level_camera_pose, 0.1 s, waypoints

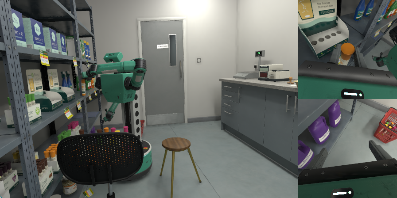R -555 637 2294, -34 56 75, 77 -29 57, 110. L -581 78 1664, -70 37 61, 66 0 75, 33. Base. Camera 1170, -1 17 99, 100 5 0
R361659823466556575577471557110 L355520666430537561566500575033 B500500500

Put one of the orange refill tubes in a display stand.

R361659823465557575576471558110 L347519677428537559563500577029
